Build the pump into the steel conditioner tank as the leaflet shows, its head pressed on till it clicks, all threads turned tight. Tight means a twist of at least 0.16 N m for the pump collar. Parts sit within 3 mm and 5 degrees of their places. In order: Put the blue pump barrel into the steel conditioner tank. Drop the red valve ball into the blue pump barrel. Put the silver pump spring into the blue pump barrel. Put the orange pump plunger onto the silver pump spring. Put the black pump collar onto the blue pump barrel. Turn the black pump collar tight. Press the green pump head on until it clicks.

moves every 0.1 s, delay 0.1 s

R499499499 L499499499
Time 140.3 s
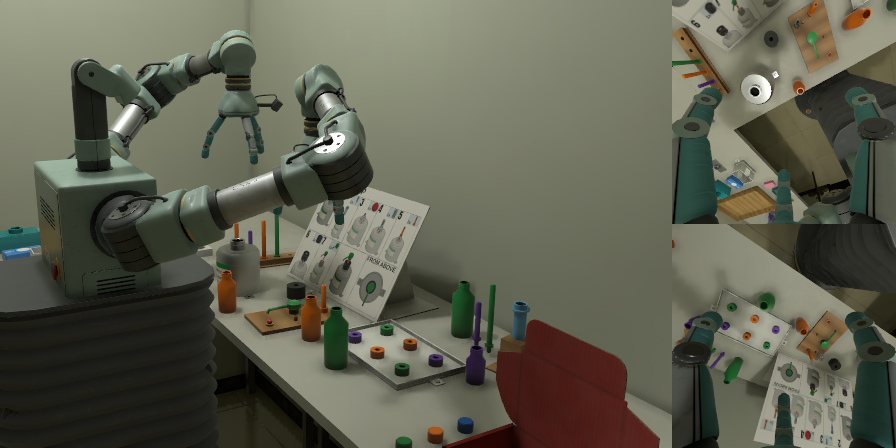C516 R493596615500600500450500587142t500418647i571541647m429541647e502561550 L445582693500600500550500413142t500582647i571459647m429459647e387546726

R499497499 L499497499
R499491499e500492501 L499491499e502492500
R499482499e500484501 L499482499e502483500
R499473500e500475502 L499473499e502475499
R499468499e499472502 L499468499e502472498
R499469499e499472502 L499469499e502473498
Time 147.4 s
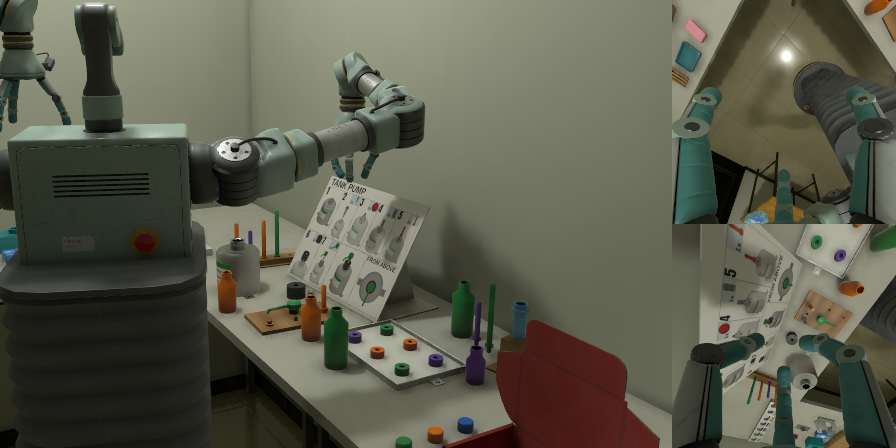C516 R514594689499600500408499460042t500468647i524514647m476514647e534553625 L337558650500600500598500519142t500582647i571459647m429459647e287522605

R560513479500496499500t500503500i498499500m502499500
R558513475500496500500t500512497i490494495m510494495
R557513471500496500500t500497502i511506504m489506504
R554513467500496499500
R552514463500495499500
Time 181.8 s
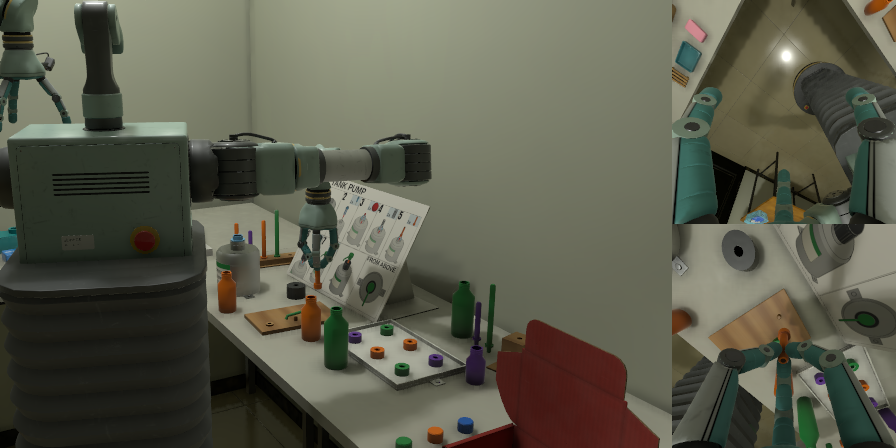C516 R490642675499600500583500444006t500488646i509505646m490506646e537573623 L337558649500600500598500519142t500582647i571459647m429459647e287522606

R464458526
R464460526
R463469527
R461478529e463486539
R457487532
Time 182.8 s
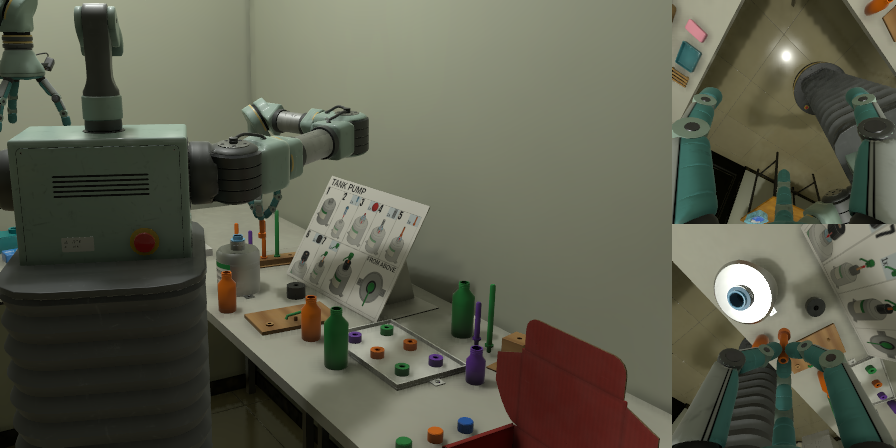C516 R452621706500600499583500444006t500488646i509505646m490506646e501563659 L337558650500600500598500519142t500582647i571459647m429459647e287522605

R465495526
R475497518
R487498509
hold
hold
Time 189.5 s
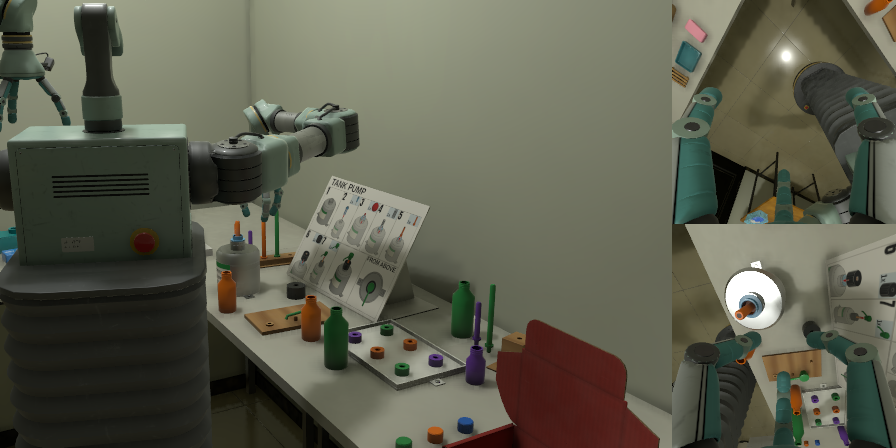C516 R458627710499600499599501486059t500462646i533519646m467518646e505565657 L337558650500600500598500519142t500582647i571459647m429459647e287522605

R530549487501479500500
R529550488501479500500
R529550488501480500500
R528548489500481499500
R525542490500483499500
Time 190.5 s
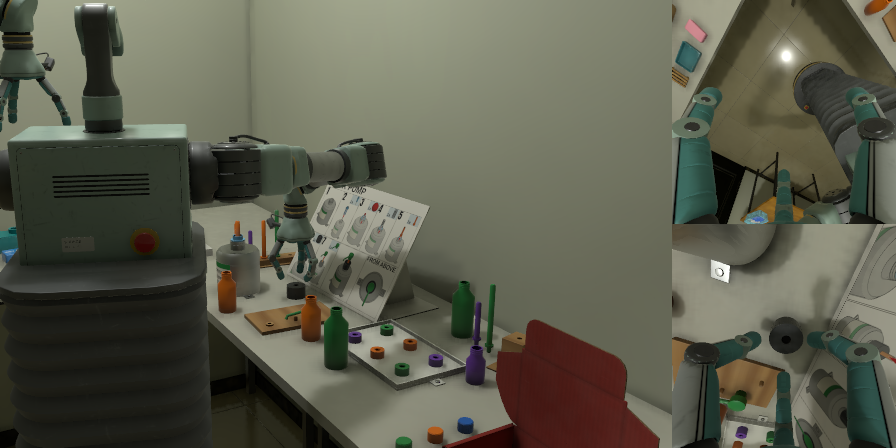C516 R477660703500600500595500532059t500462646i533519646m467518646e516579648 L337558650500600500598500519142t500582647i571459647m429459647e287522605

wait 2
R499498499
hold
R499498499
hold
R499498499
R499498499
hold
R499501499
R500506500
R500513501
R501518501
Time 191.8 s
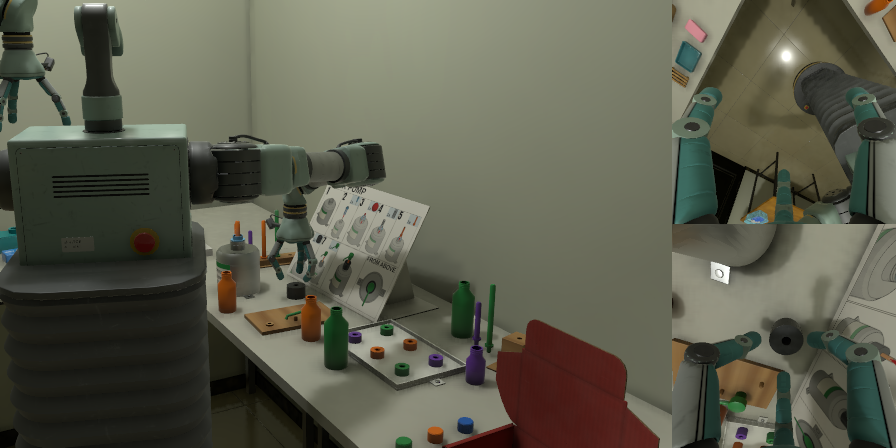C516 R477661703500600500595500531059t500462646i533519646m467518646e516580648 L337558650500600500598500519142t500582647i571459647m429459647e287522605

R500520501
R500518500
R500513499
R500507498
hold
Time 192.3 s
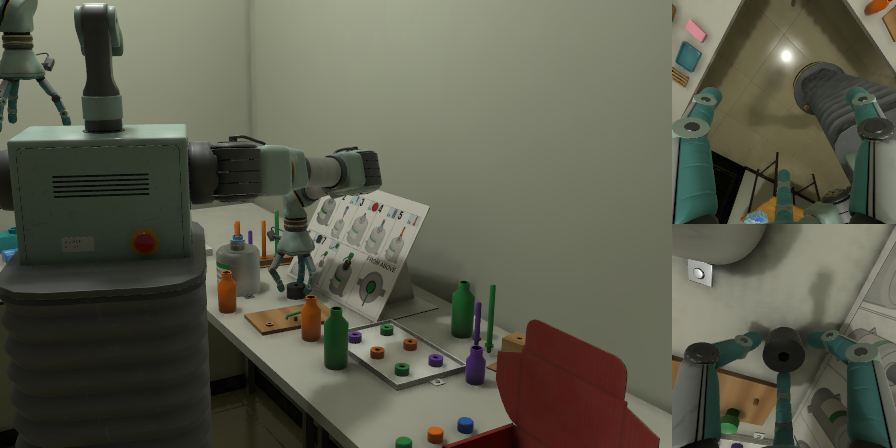C516 R477669704500600500595500531059t500462646i533519646m467518646e514585649 L337558650500600500598500519142t500582647i571459647m429459647e287522605

hold
hold
R499498500t500503500i498499500m503499500
R499498500500499500500t500504500i496498500m504498500
Rt500504500
Rt500504500i497498500m504498500
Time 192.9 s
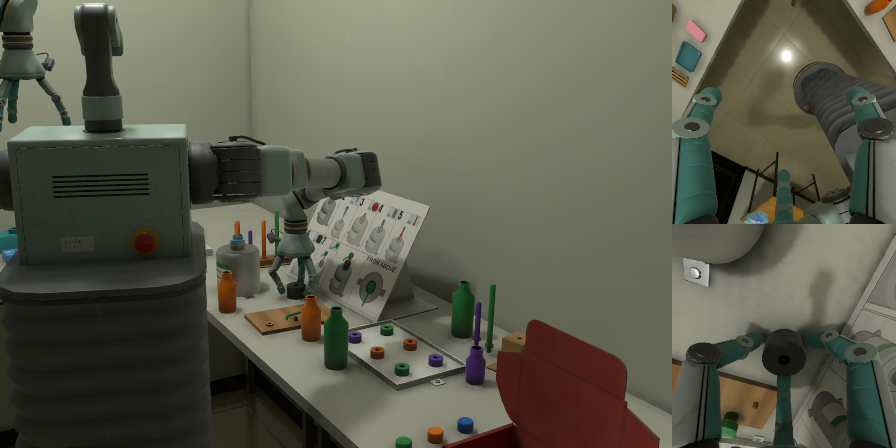C516 R477670704500600500595500532055t500465646i531518646m469518646e514585649 L337558650500600500598500519142t500582647i571459647m429459647e287522605

Rt500504500i497498500m504498500
Rt500504500i497498500
Rt500504500i497498500m504498500
R500497499t500499500i497498500m499500500
R500490499t500502499m503498499
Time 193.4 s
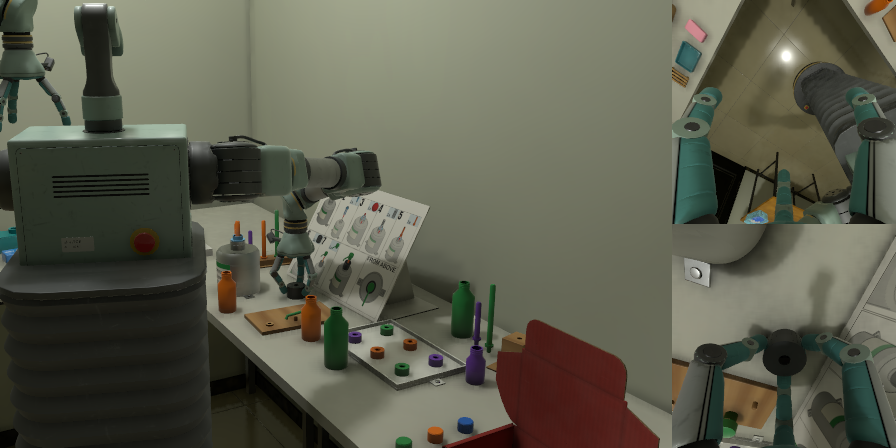C516 R477670704500600500595500532045t500470647i527516646m474516647e514585649 L337558650500600500598500519142t500582647i571459647m429459647e287522605

R499480499t500509497i490494496m511494496
R493469501500498500500t500516495i483490493m519490492
R486461503500496500500t500517494i481489491m520488491
R477454506500494500500
R469449508500492500500t500515494
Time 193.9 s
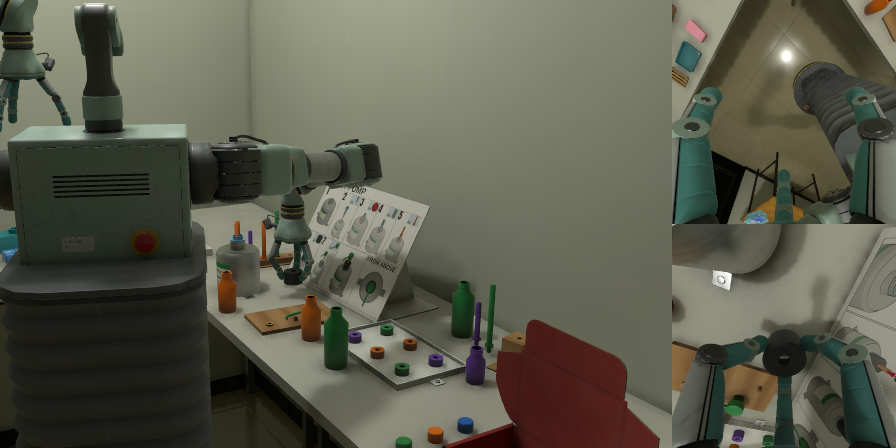C516 R474659705500600500594500535041t500472646i525515646m475515646e514580650 L337558650500600500598500519142t500582647i571459647m429459647e287522605

R465446510500490500500
R464445510500489500500
R464446510500489500500
R464446510500490500500
R464446510500490500500
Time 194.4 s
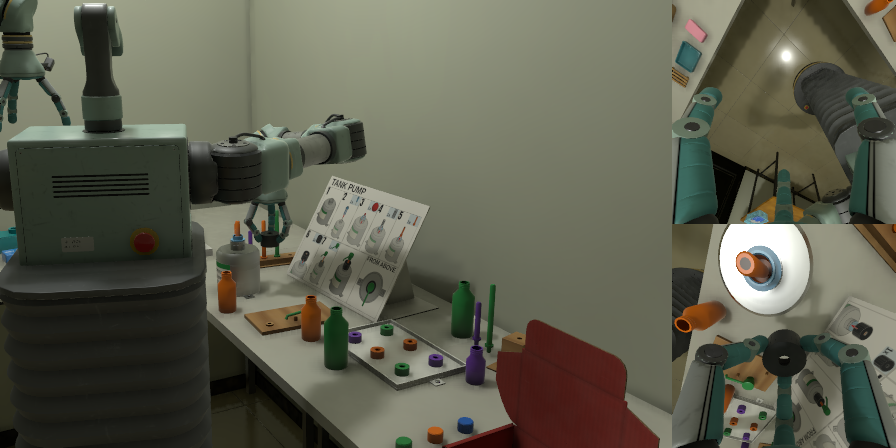C516 R458635710500600500587500549041t500472646i525514646m475515646e506568656 L337558650500600500598500519142t500582647i571459647m429459647e287522605

R465446510500490500500
R465447509500490500500
R467450509500490500500
R473460507500492500500
R481471505500494500500
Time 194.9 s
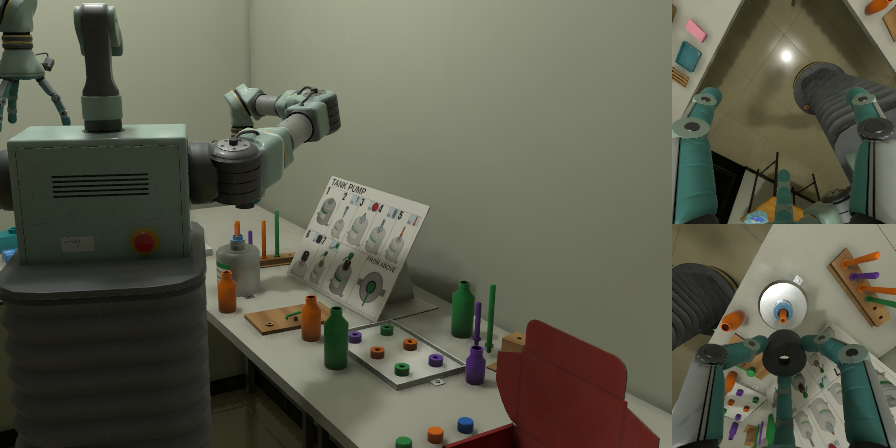C516 R442610716500600500577500563041t500472646i525514646m475515646e489551663 L337558650500600500598500519142t500582647i571459647m429459647e287522605

R490484502m518487491
hold
hold
hold
hold
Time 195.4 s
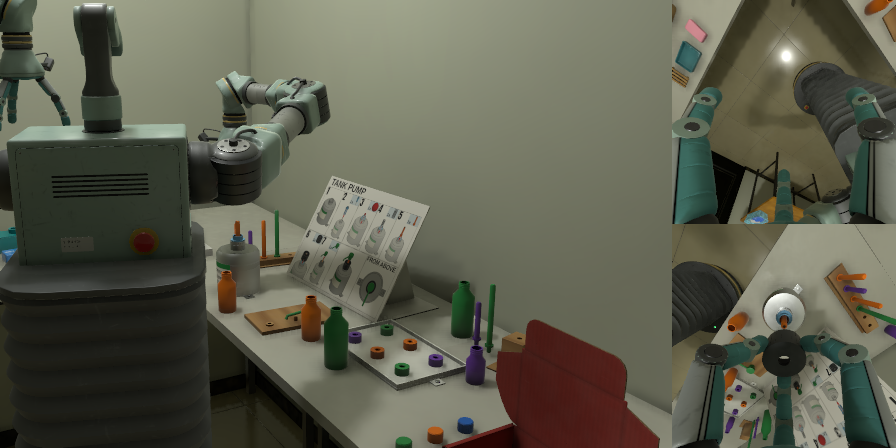C516 R439606716500600500576500565041t500472646i525515645m475515646e486549663 L337558650500600500598500519142t500582647i571459647m429459647e287522605

hold
R501499498
hold
hold
R501499498
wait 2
R500508499
R500518499
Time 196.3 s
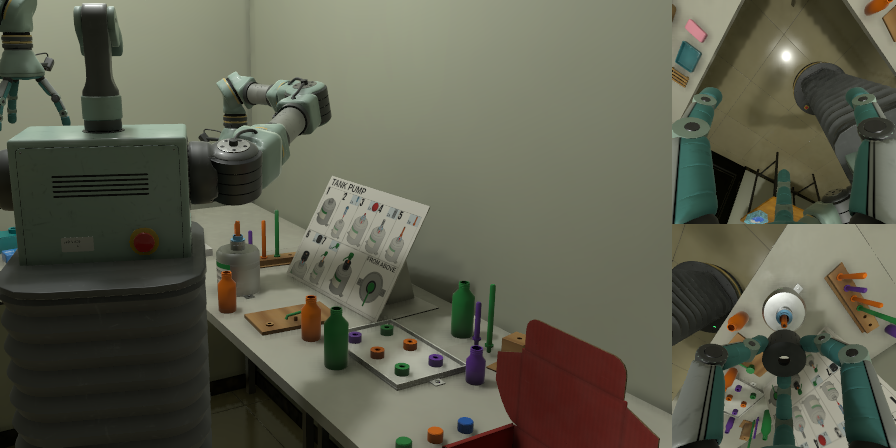C516 R439607716500600500576500565041t500472646i525515645m475515646e487550663 L337558650500600500598500519142t500582647i571459647m429459647e287522605

R500532499
R500540499
R501543498e499530506
R501539498500500500500e500530504
R501531499e498523503
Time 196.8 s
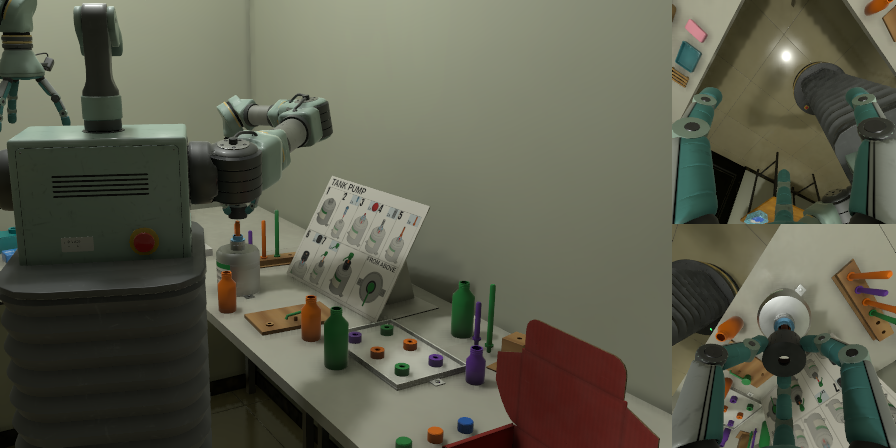C516 R439623716500600500576500565041t500472646i525515645m475515646e487558664 L337558650500600500598500519142t500582647i571459647m429459647e287522605

R500523499e496516503
R499518498e495513503
R499514498
R500514498
R500512499
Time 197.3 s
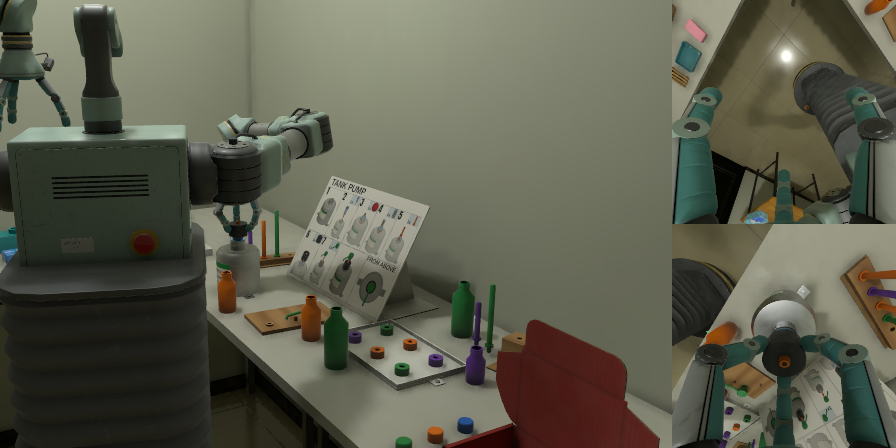C516 R439633716500600499576500565041t500472646i525515645m475515646e488566665 L337558650500600500598500519142t500582647i571459647m429459647e287523605

R500511499
R500510498500504500500
R500506498500523500500i482490492m518486491
R501504498500544500500
R501501498500559500500
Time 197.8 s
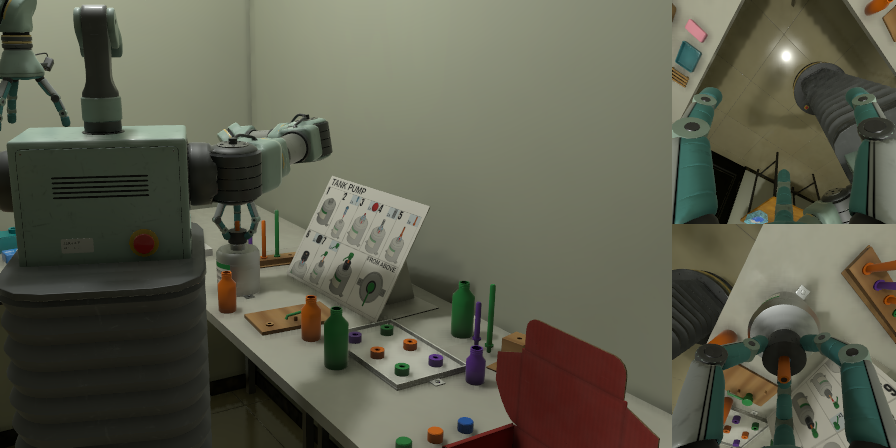C516 R439638716500600500585500553041t500471646i525514645m475515645e487569665 L337558650500600500598500519142t500582647i571459647m429459647e287523605

R501502498500565499500
R501502498499566499500
R501501498499566500500
R502502498500566500500
R502501498500566499500i481492492e499515499
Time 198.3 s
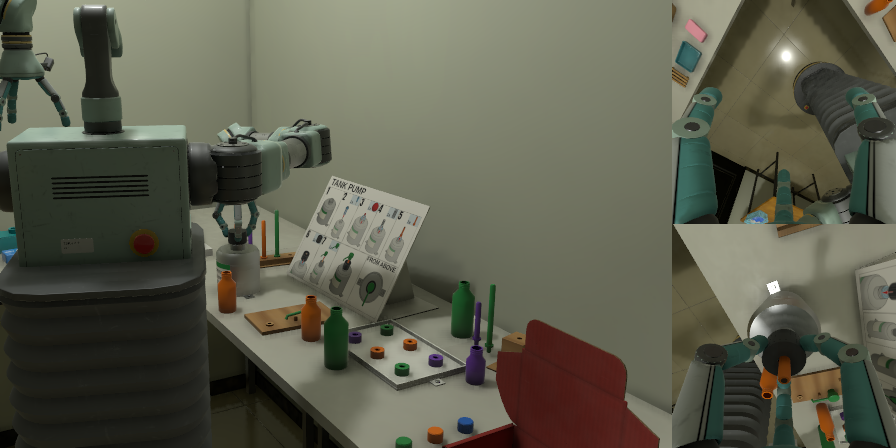C516 R439638716499600500586500448041t500471646i525514645m475514645e488573665 L337558650500600500598500519142t500582647i571459647m429459647e287523605

R501502498500566499500
R501502498499567499500
R501502498500567500500
R501501498500566500500
R501502498500566499500
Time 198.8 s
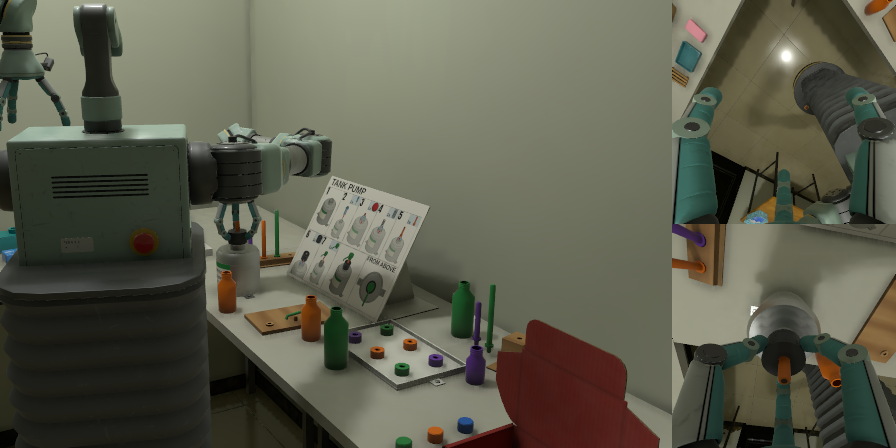C516 R439638716499600500500500400041t500471646i524514645m475514645e488578665 L337558650500600500598500519142t500582647i571459647m429459647e287522605

R501502498499566499500
R501502498499566499500
R501502498499566500500t500516494i483491493m518488492
R501502498499566500500e494517499
R501501498499566500500
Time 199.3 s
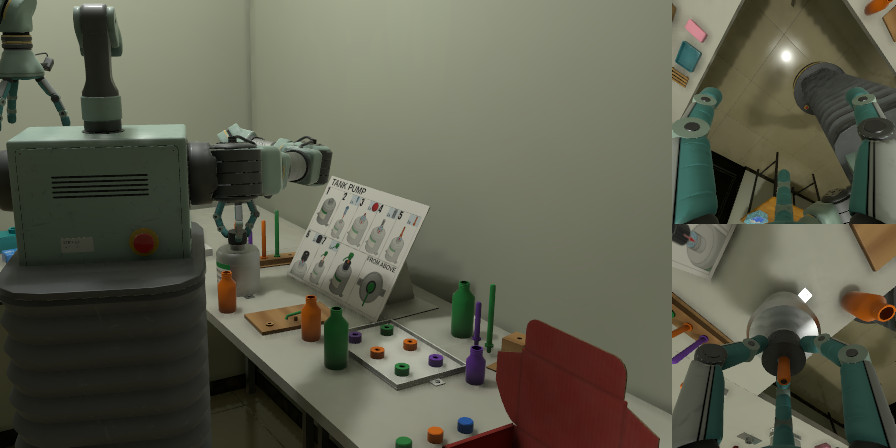C516 R439638716499600500415499448041t500471646i524514645m474514646e487584664 L337558650500600500598500519142t500582647i571459647m429459647e287522605

R501502498499566499500e494510500
R501502498499563499500e496502501
R501501498500544499500
R501501498500522500500
hold
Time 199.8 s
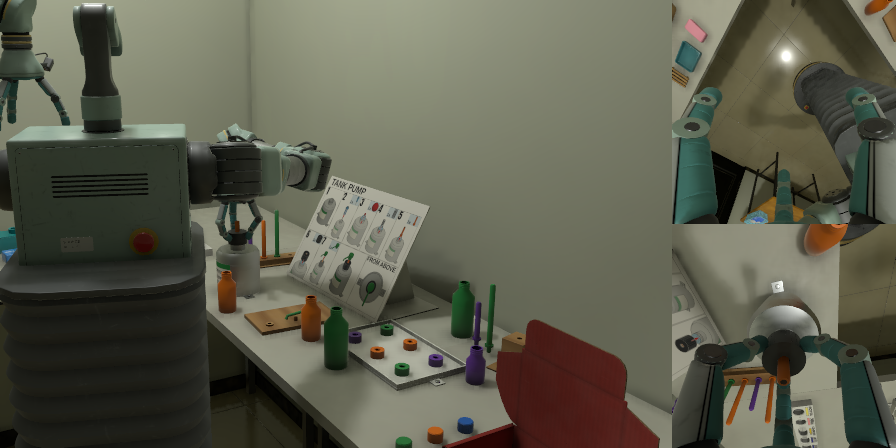C516 R439638716500600500402500522041t500471646i524515645m474514646e487585664 L337558650500600500598500519142t500582647i571459647m429459647e287522605

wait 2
Rt500508498i491495497m510493497
R501501498499500500500t500499500i499500500m501500500
Rt500498500i501501500m499501500
R501502499499496500500t500497500i502501500m498501500
R501501499500477500500t500497500i503502500m497501500
R501500499500456500500t500496500i505502500m496502500
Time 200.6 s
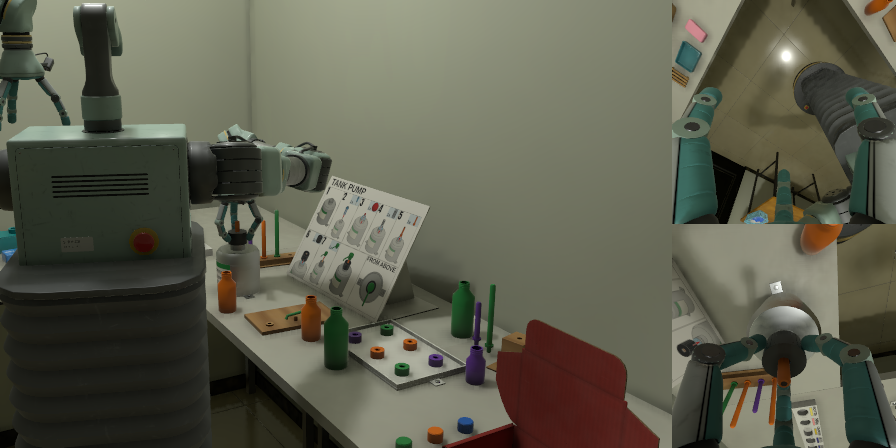C516 R439639716500600499401500516048t500468646i527516646m472516646e487585664 L337558650500600500598500519142t500582647i571459647m429459647e287522605

R500498499500442500500t500496500i505502500
R500498499500438500500m498502500
R500498499500436501500i502501501
R500498499500436501500t500499501
R500498499500436501500
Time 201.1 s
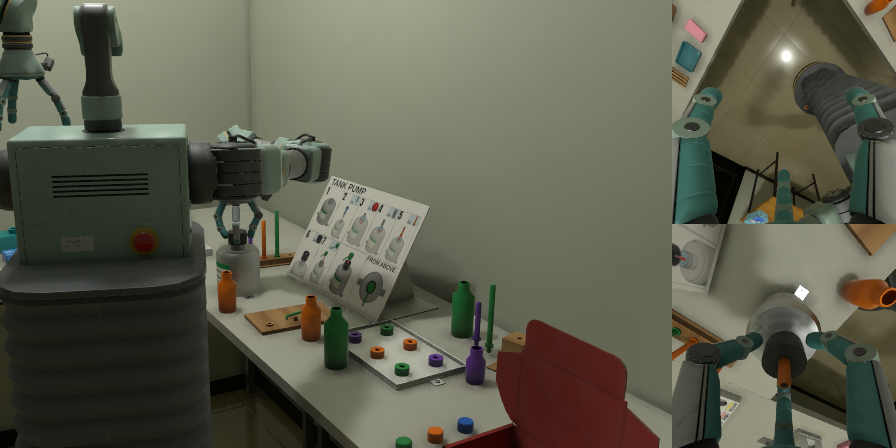C516 R439639716500600499423499436056t500464646i532519646m469518646e487581665 L337558650500600500598500519142t500582647i571459647m429459647e287522605

R500498499501436500500
R501498498501436500500
R500498498500436500500
R500498498500436501500
R500498499500436501500
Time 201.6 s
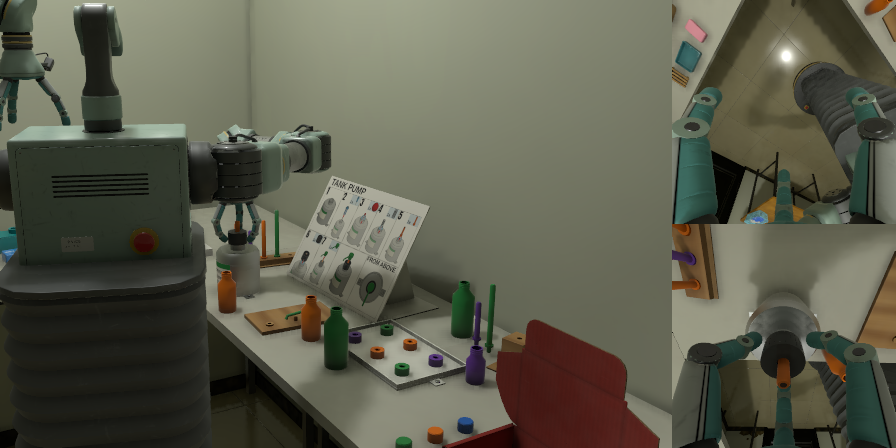C516 R439639716500600499523499403057t500463647i532519647m469518646e487574665 L337558650500600500598500519142t500582647i571459647m429459647e287522605

R501498499500436501500
R500498499500436500500
R500499499500436500500
R500498499500436500500
R500499498500436501500
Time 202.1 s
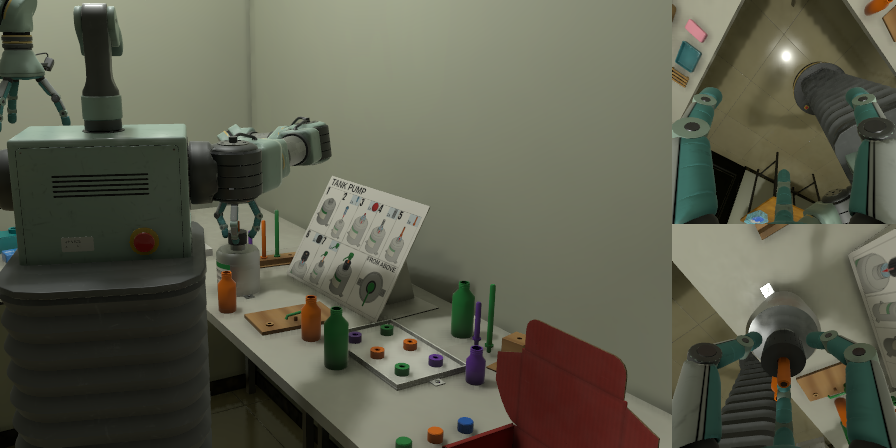C516 R439639716500600499591499458057t500463647i532519647m469518646e487571666 L337558650500600500598500519142t500582647i571459647m429459647e287522605

R500498498500436501500
R500499499500436501500
R501498499500436500500t500505500i496498500m503498501
R500498499500436501500t500506500i496497500
R500498498500440501500t500506500i496497500m504498501
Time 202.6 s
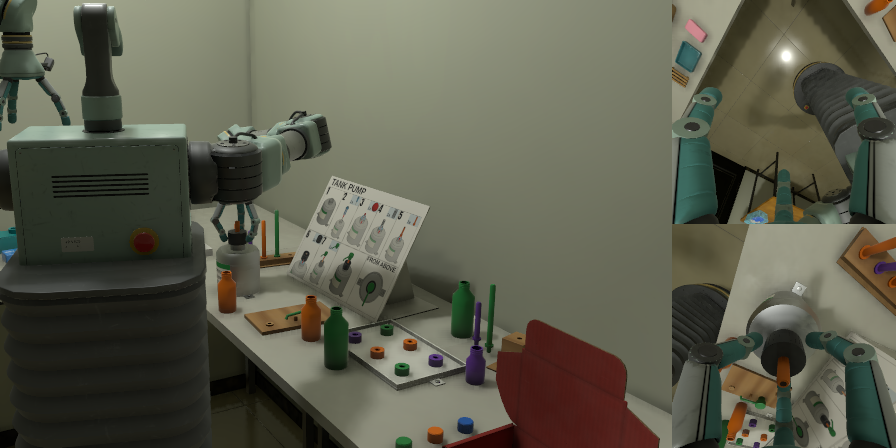C516 R439639716500600499578500563051t500467647i530517647m470517647e486566666 L337558650500600500598500519142t500582647i571459647m429459647e287522605

R500499498500458501500t500506500i496497500m505497500
Rt500503500i495498500m505497500
Rt500501500i495497500m505497500
R501499499500503500500t500505498i496497498m505497498
R501499499500522499500t500512496i488492495m513493495e496507502
